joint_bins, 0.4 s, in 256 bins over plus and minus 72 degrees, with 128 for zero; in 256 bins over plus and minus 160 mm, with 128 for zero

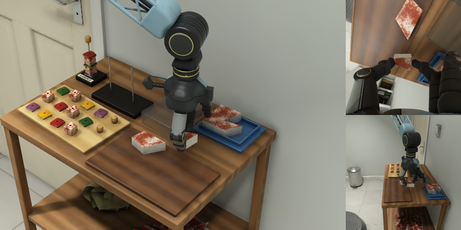R joints -48 92 -55 93 -85 -55 90, 712 106 83, 1 0 -100, 73 69 1, 39, tips 0 -32 176, 30 110 169, 0 30 178, -30 105 171. Torso joints 884. Camera 147 -836 967, 39 70 -60, 87 -49 1

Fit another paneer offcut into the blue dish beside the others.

132 132 125 116 124 126 73 41 128 128 128 128 128 128 128 128 128 128 128 128 130
